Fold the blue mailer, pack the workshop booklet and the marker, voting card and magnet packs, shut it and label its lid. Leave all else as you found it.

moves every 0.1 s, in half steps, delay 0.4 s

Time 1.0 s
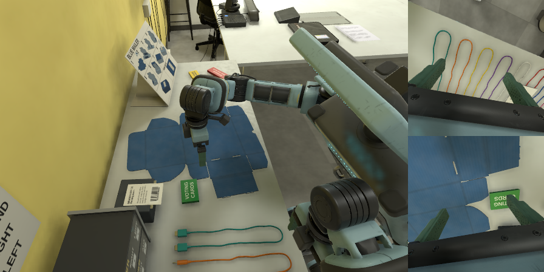C544 R487656389500600499519499402110e523633450 L546642301500600500520500402110e570623236

hold
R500494500 L500494500
R500480500e502484498 L500482500e502484502
R502464500e504468498 L502466500e504466502
R502450500500500502500e504458496 L502452500500500502500e504458504
R500454500e504460496 L500452500e504458504
R498458500e504460496 L498458500e504460504
R500464500e504462496 L500464500e504464504
R500462500e506464500 L500462500e506462504
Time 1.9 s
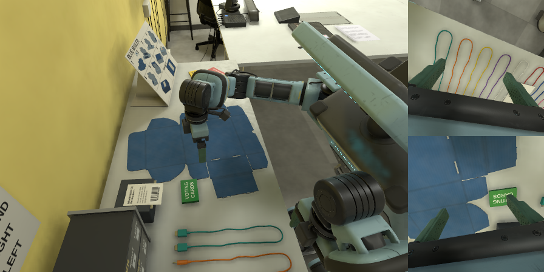C544 R488650389499600499519499402110e524630450 L546637301500600500520500402110e570619237

R500462500e504462498 L500462500e506460502
R500468500e504468498 L500468500e504466502
R500470500e504470498 L500470500e504470502
R498472500e504470498 L498472500e504470502
R500484500500500498500e506476500 L498482500500500498500e506474500
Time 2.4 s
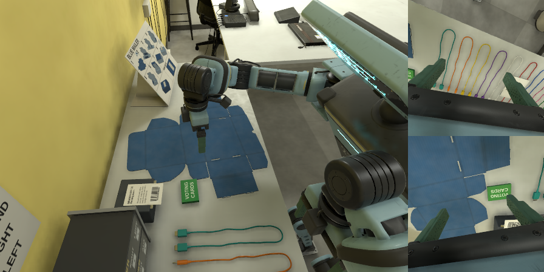C544 R487638389499600499519499402110e525619449 L546625301499600500520500402110e572608237

R500498500e504488500
L500502500
hold
hold
hold
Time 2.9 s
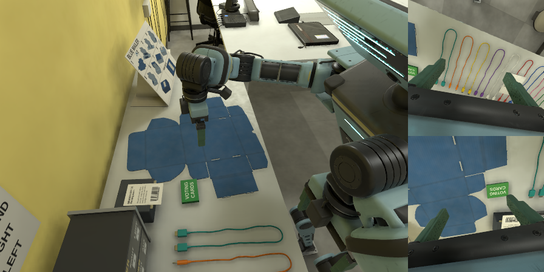C544 R487631389499600499519499402110e526611448 L546618301500600500520500402110e573600238

hold
R498500498
R496502496498498504500
R492502492496498506500
R486504491494496508500
R481506489495496510500e502500506
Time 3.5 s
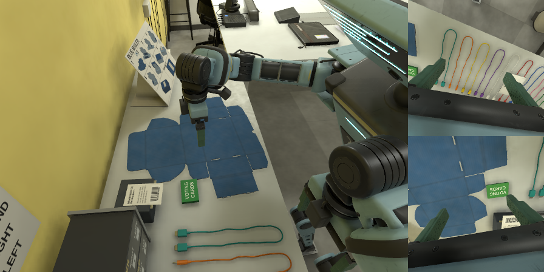C544 R487632389500600499519499402110e526610449 L546619301500600500520500402110e573600238

R479508487493494512500e502498508
R475508483493492516500e502502506
R471508481491492518500e502504506
R467508478489490521500e502500508
R463506476489488525500e505502512
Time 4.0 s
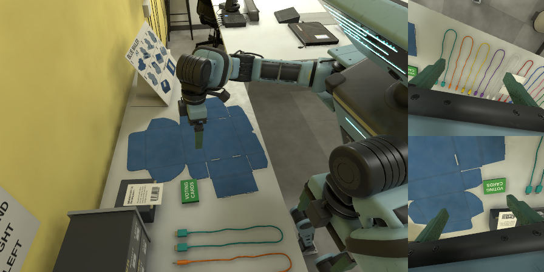C544 R484633387494600496522497402110e526611449 L546619301500600500520500402110e573600238

R461502474489486529500e505502512
R461500472489484529500e504506510
R458498470490482531500e504506510
R458496470490480535500e505504512
R458492468490476539500e507502518
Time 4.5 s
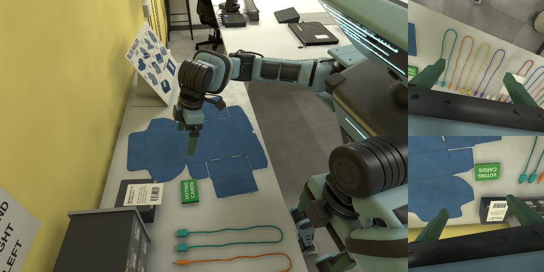C544 R476635382477596486531494405110e527611451 L546619301500600500520500402110e573600238

R460486464490474541500e507504516
R466480462490472541500e507506514
R472478461492470542500e507508514
R476474459492468546500e507506516
R484468457495466550500e507504516
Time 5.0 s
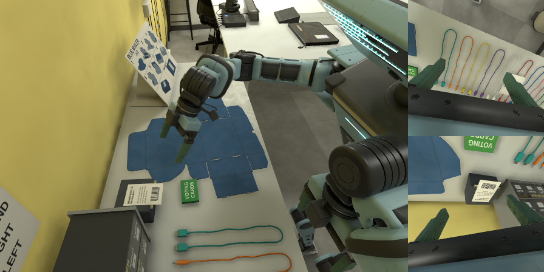C544 R465634374453583471549498413110e528612454 L546619301500600500520500402110e573600238

R490462456497466552500e507502514
R496456454497464554500e507498514
R502448452499462560500e504502508
R505436450503462568500e500500500
R509426447510460576500e496490492
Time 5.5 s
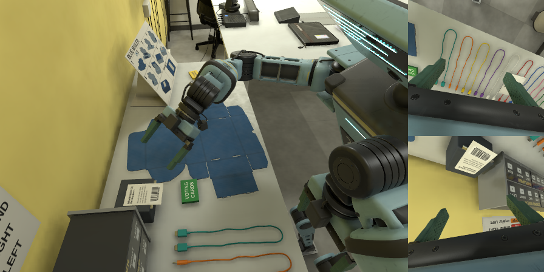C544 R458628363435557450569518430110e530613457 L546619301500600500520500402110e573600238

R513420445514462581500e493484488
R523420443516462587500e491480482
R535428442523460589500e491480480
R547440444527460593500
R557458447529460593500
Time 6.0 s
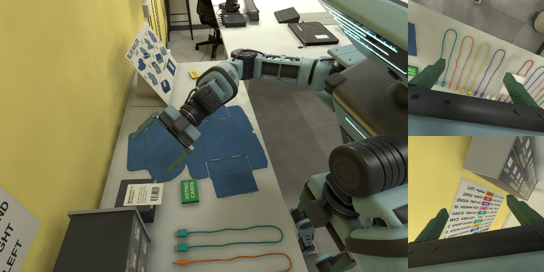C544 R458612350435518427566562457110e530612458 L546619301500600500520500402110e573600238

R566480451533458590500e491474476
R568500457534458588500e493480478
R566526465538456586500
R559540479540456580500
R552556491542456576500
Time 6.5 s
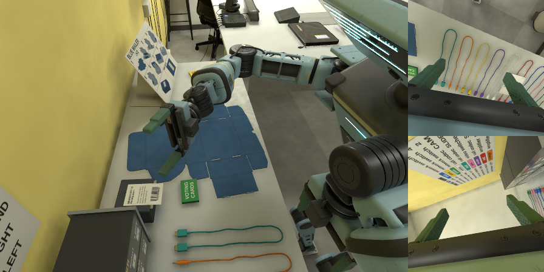C544 R469595334464492407502599490110e528605453 L546619301500600500520500402110e573600238

R544566504544456572500
R531574516545458566500e495476480
R517576529547458560500e497478478
R508576542549460554500e497478478
R499568552549462550500e499474480
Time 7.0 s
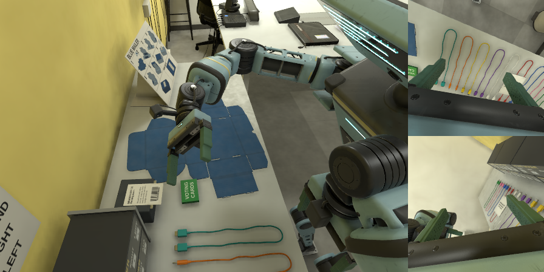C544 R486603327503514401430571508110e526598446 L546619301500600500520500402110e573600238

R489564559548464544500e501476482
R481554565548466538500e501476480
R477542569548470534500e501476482
R476536571545474528500e501480484
R472522572543476524500e503480486
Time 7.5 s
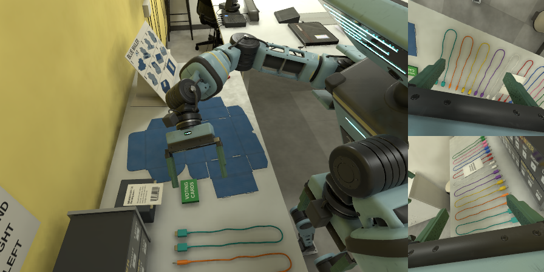C544 R490623336518560422403522494110e526592441 L546619301500600500520500402110e573600238

R473518569541480520500e501484486
R475506563537482518500e501482486
R477504559535486514500e501484486
R481500553531488510500e501490490
R482494545526490509500
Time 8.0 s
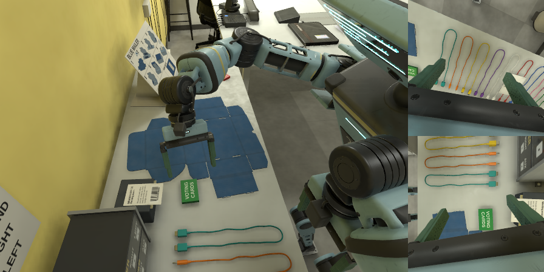C544 R484634355512591460404499471110e526587437 L546619301500600500520500402110e573600238

R486496537522492507500
R489494529516496505500
R493494522512498503500
R495496514508498502500
hold
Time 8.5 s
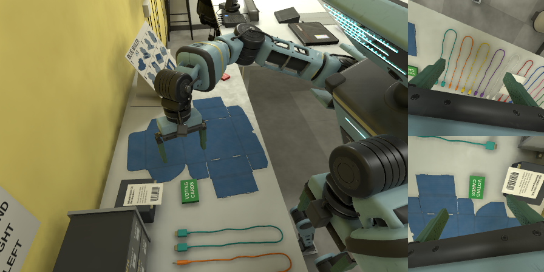C544 R478634370503599490409498458110e526583435 L546619301500600500520500402110e573600238

hold
R500500500
B500499500
B499497500
B498493500
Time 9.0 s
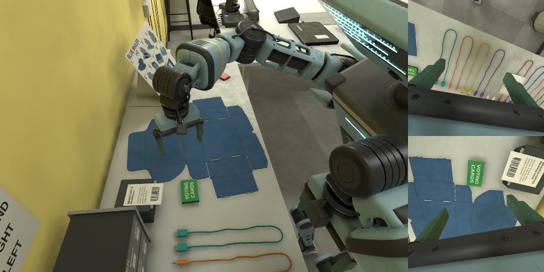C544 R476633375500600500410500456110e527582433 L546619301500600500520500402110e573600238

B497490500
B496486499
B494483499
B493481499
B493478500
B493475499
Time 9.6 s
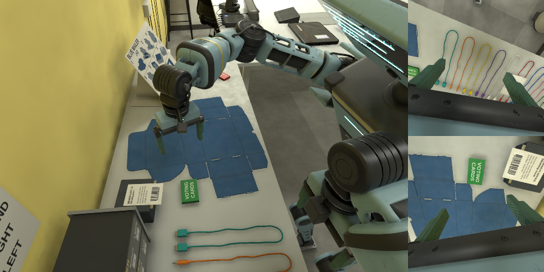C544 R476633378500600500410500456110e527582436 L546619303500600500520500402110e573600240

B492472499
B490470499
B490468499
B489466499
B489464499
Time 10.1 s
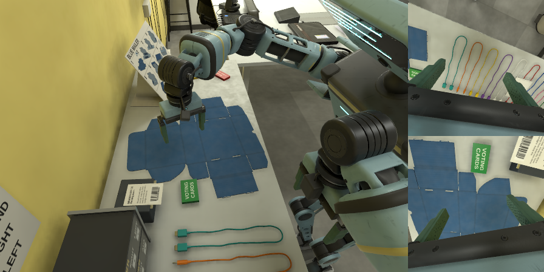C544 R477633390500600500410500456110e529582448 L547619315500600500520500402110e574600252

B488463499
B488462499
B488462499
B488461499
B488461498
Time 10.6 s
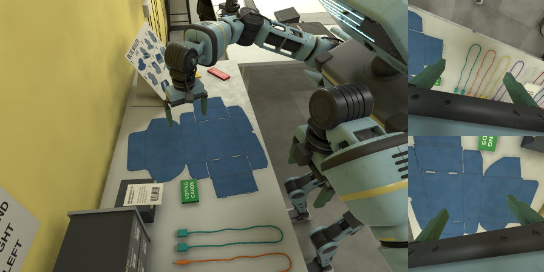C544 R479633409500600500410500456110e531582467 L549619334500600500520500402110e576600271

B488460498
B488461499
B488462499
B488463499
B488465499
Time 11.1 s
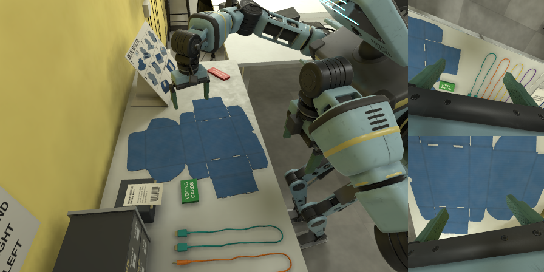C544 R482633432500600500410500457110e534582489 L551619356500600500519500402110e578600293

B489466499
B490467499
B491469499
B491472499
B492474499
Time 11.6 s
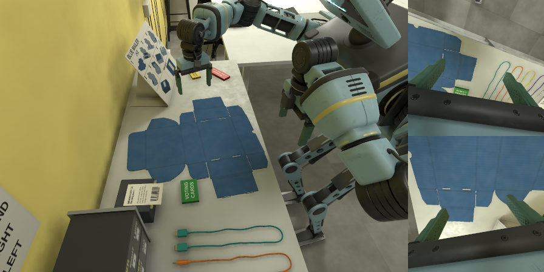C544 R485633454500600500410500457110e537582511 L553619378500600500519500402110e580600314

B493477499
L500500500 B493480499
B494482500
B496485500
B497489500
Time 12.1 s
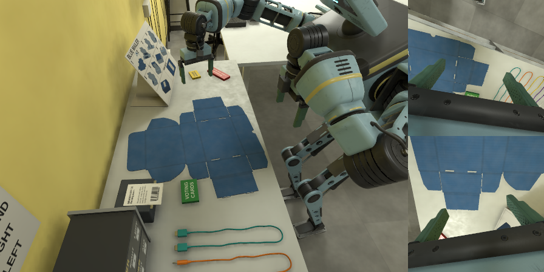C544 R487633471500600500410500457110e539582528 L555619395500600500518500402110e582600332

B497493499
B498496500
hold
hold
hold
